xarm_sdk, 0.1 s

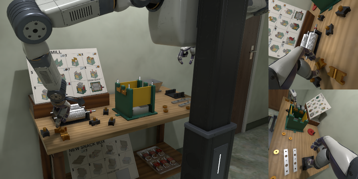R 406 -389 1048, 0 0 -100, 58 82 1, 39, tips 15 20 124, 23 73 125, 6 73 125, -10 41 66, -22 39 59. L 381 426 831, 18 24 -95, -80 61 0, 43, tips 15 -18 124, 24 -75 126, 6 -76 125, -10 -40 66, -21 -39 60. Base. Camera -586 644 1261, 81 -52 -28, -54 -84 1
right.set_servo_cartesian([406.3, -389.0, 1047.9, 179.7, 0.1, 144.8])
right.set_gripper_position(341)
right.move_thumb(15.1, 19.8, 124.2)
right.move_index(23.4, 73.2, 125.2)
right.move_middle(6.2, 73.4, 125.3)
right.move_ring(-10.1, 40.5, 66.3)
right.move_little(-21.8, 39.4, 59.2)
left.set_servo_cartesian([380.7, 425.8, 830.6, 179.9, 17.7, -127.3])
left.set_gripper_position(378)
left.move_thumb(15.0, -17.8, 124.4)
left.move_index(23.8, -75.3, 125.6)
left.move_middle(6.4, -75.6, 125.2)
left.move_ring(-9.7, -40.1, 65.6)
left.move_little(-21.4, -39.1, 59.8)
base.move(0.0, 0.0, 0.0)

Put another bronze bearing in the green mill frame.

right.set_servo_cartesian([406.2, -388.9, 1048.0, 179.7, 0.1, 144.8])
right.move_thumb(15.3, 19.9, 124.3)
right.move_ring(-10.2, 40.7, 65.9)
right.move_little(-21.5, 39.4, 59.2)
left.set_servo_cartesian([382.8, 425.9, 809.9, 180.1, 18.1, -127.2])
left.set_gripper_position(375)
left.move_thumb(15.0, -17.7, 124.5)
left.move_index(23.7, -75.4, 125.6)
left.move_middle(6.3, -75.3, 125.1)
left.move_ring(-9.8, -40.1, 65.3)
left.move_little(-21.2, -39.1, 59.8)
